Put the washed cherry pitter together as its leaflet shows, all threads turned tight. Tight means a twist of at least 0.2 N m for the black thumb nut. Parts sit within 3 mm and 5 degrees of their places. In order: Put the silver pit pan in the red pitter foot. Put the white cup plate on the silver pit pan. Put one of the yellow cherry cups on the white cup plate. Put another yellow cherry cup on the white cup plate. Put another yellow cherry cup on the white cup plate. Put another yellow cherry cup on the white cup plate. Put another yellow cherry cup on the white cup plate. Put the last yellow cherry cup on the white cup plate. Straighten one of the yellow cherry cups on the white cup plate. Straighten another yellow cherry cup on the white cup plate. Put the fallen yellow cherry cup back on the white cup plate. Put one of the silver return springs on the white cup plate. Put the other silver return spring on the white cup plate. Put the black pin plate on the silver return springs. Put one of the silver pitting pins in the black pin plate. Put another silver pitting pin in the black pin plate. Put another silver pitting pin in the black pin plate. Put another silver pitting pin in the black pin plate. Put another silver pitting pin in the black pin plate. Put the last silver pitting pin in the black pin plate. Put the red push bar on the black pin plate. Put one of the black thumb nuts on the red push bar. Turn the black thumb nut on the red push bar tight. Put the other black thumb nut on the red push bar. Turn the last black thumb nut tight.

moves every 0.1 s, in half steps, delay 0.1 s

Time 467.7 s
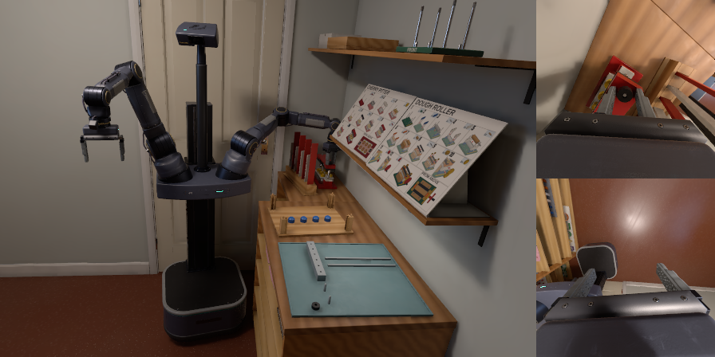C522 R359608541500600500404500470110e357537618 L603654711500600500429500429035e526591724

L498498501498390501500
L497498499498394501500
L498498501500394500500
L499498498500394500500e500488494
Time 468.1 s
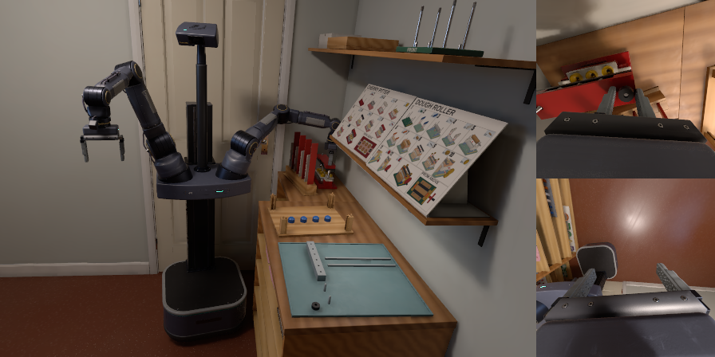C522 R359608541500600500404500470110e357537618 L603655711500600499490499400035e526588723

L499498498500392500500
L498498501500394500500
L498498501500392500500
L498498501500392500500
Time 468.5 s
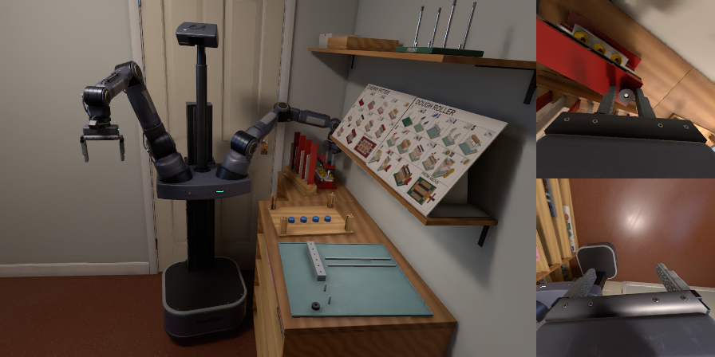C522 R359608541500600500404500470110e357537618 L604654711500600500570500429035e527583720

L497498499500392500500
L500498500500394500500
L498498501498392501500
L498498501500392500500e501486491
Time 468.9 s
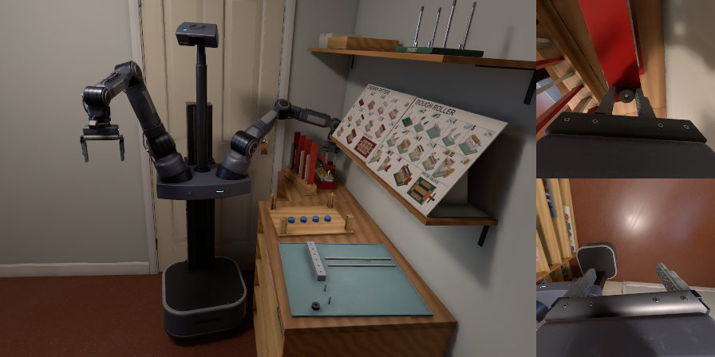C522 R359608541500600500404500470110e357537618 L604654711500600500600500499035e527579717

L498498501500392500500
L499498498500396500479
L500498500500416500500
L498500501500438500500
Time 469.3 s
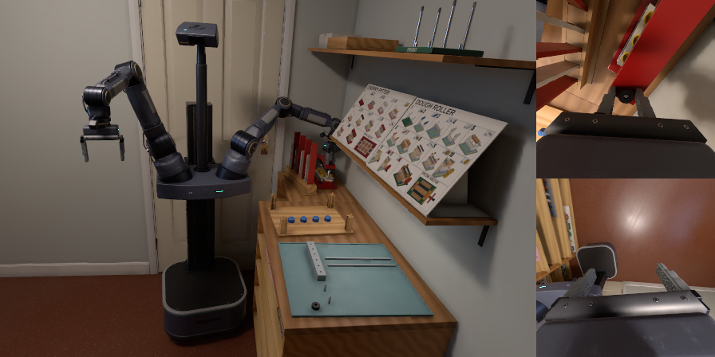C522 R359608541500600500404500470110e357537618 L604654711500600500580500560035e528577715

L498498501499466498500
hold
hold
hold
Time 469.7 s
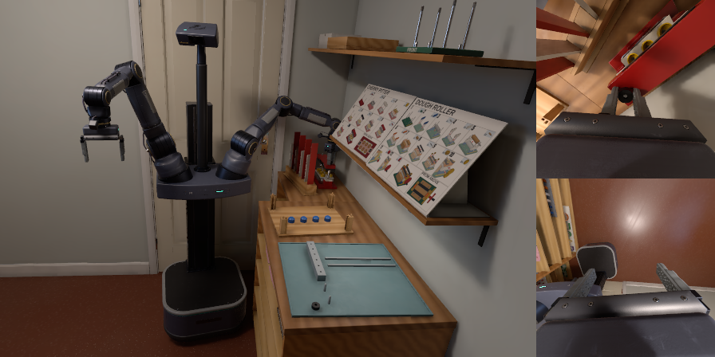C522 R359608541500600500404500470110e357537618 L604654711500600499565500576026e528575714

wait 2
L496498499500522500500
L496498499502546499500
L496498499502574499500
L496498499500596500500
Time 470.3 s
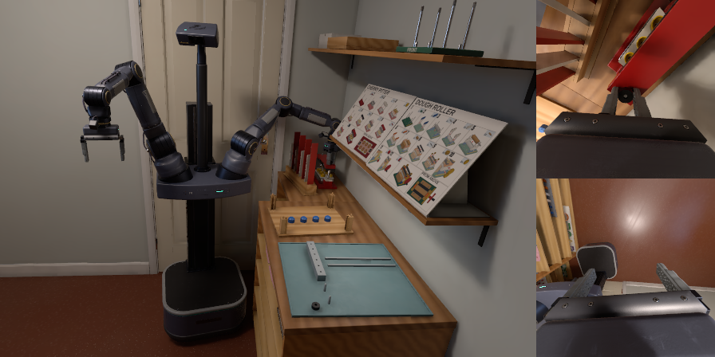C522 R359608541500600500404500470110e357537618 L604654711500600500585500553026e528577715

L496498499500606500500
L496498499500610500500
L496498499500608500500
L496498499500610500500
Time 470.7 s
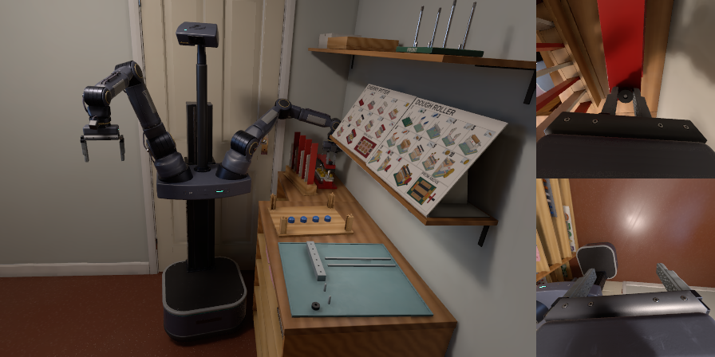C522 R359608541500600500404500470110e357537618 L604654711500600500599500488026e527580718

L496498499500608500500
L496498499500606500500
L496498499500608500500e496524514
L496498499500610500500
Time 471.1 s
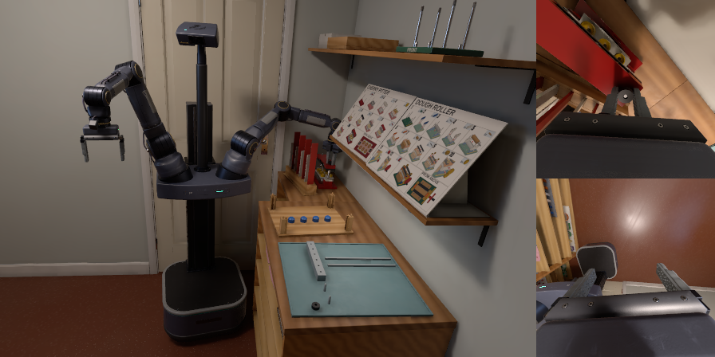C522 R359608541500600500404500470110e357537618 L604654711500600500556500417026e527585721

L494498500500612500500
L494498500500612500500
L494498500500610500500
L494498500500608500500
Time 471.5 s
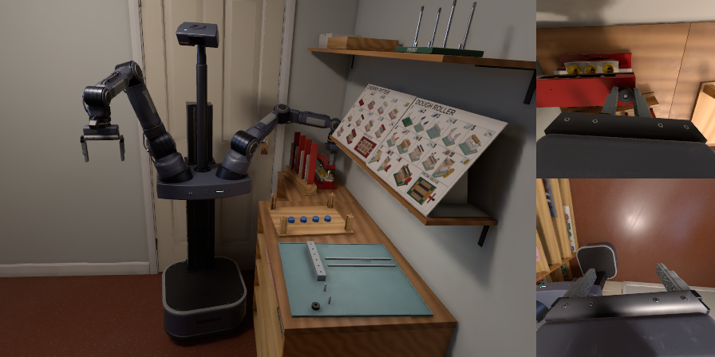C522 R359608541500600500404500470110e357537618 L604655711500600499489499401026e526587722

L494498500502608499500
L494498502502608499500
L494498502502610499500e501522508
L494498502500610500500
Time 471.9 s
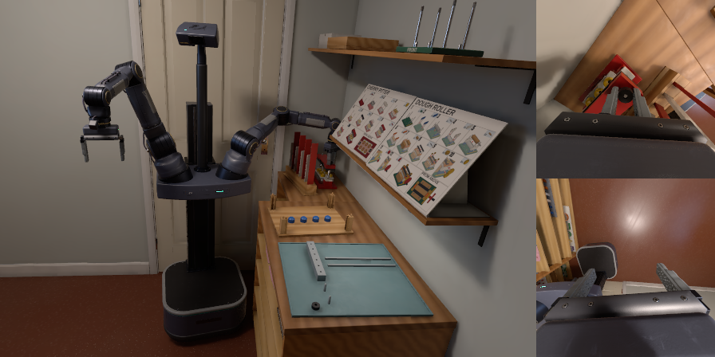C522 R359608541500600500404500470110e357537618 L604655711501600499417500444025e526592724

L494498502500610500500
L494498502502610499500
L496498501502608499500
L496498501502608499500
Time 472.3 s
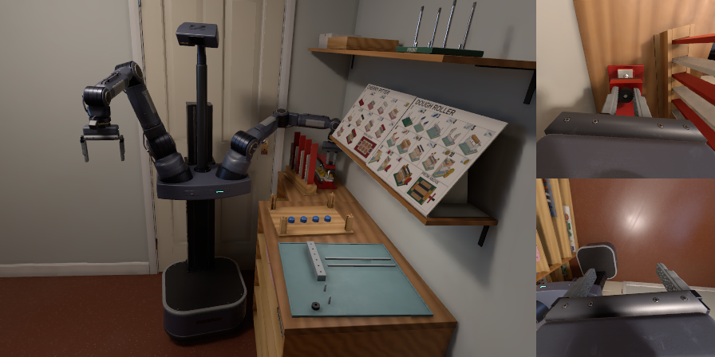C522 R359608541500600500404500470110e357537618 L604655711500600499402500518025e526595725

L496498501502610499500
L496498499500608500500e500520506
L494498500500582500500
L496498501500554500500
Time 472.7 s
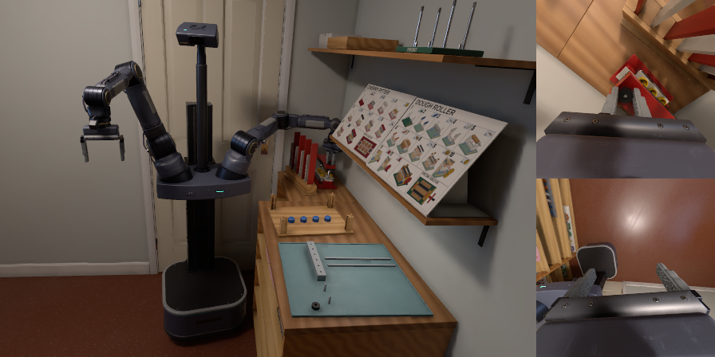C522 R359608541500600500404500470110e357537618 L604654711500600499437501577025e527598726

L497498503500540500500
L496498501500538500500
L498498501500486500500
hold
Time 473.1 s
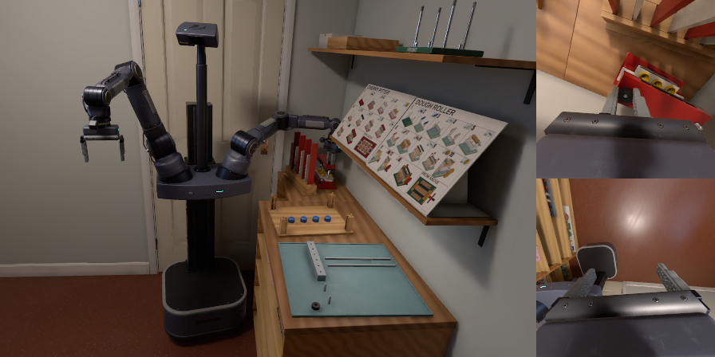C522 R359608541500600500404500470110e357537618 L604654711500600499454501589024e527598726

hold
L498498501
hold
L498498501500504500500
L498498501500514500500
L498498501500518500500
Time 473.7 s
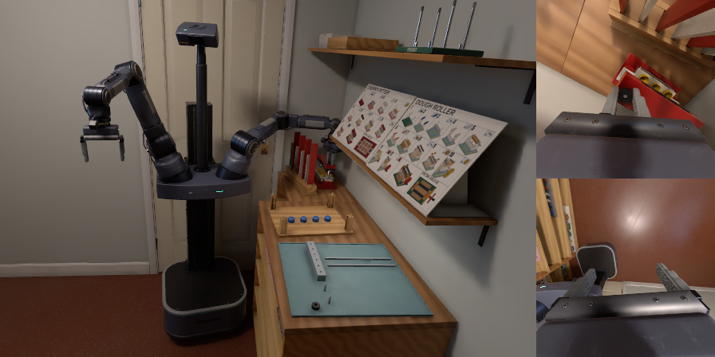C522 R359608541500600500404500470110e357537618 L604654711500600499444501583024e527597726

L498498501500514500500
hold
hold
L497498499500504500511
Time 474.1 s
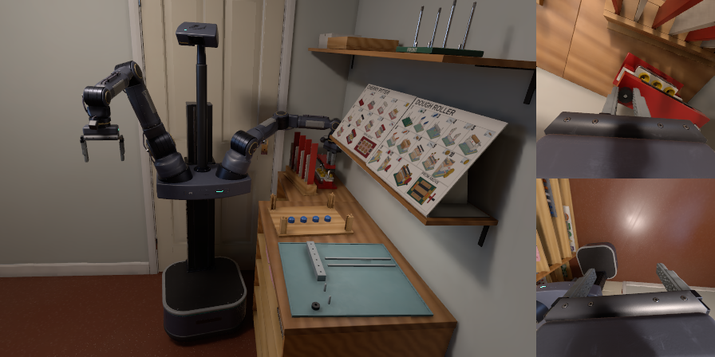C522 R359608541500600500404500470110e357537618 L604654711500600499450500587024e527598726

hold
hold
hold
hold
hold
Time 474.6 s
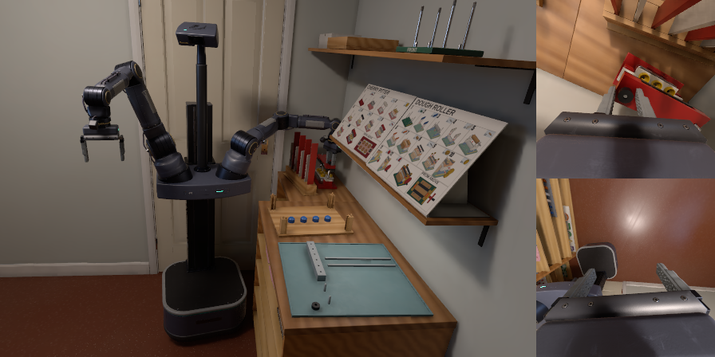C522 R359608541500600500404500470110e357537618 L604654711500600499451500587035e527598726

L498496501
L498480501
L498456501
L499418498
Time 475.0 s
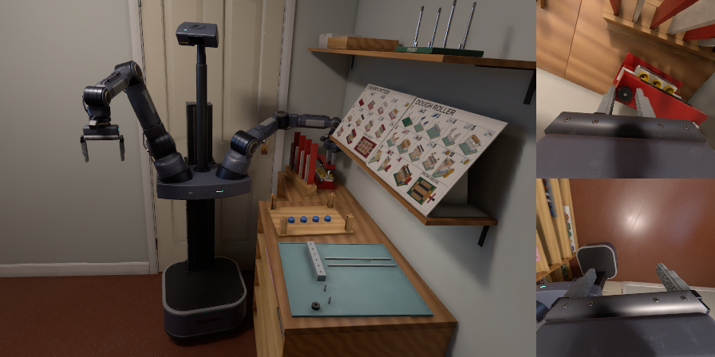C522 R359608541500600500404500470110e357537618 L604650711500600499452500588035e527595725

L497388497499500498504
L485376488e494446483
L472382478500498500500
L448394458e463424485
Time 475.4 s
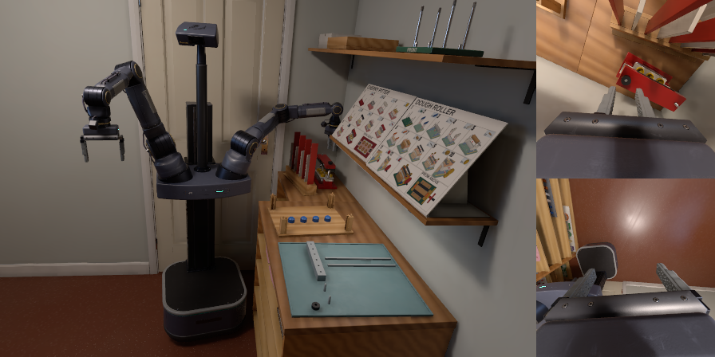C522 R359608541500600500404500470110e357537618 L601626709501600499451501587039e525584721

L427414440503496501500e444418489
L410436420e428414486
L404456407500492500500e423420483
L405480397498476501500
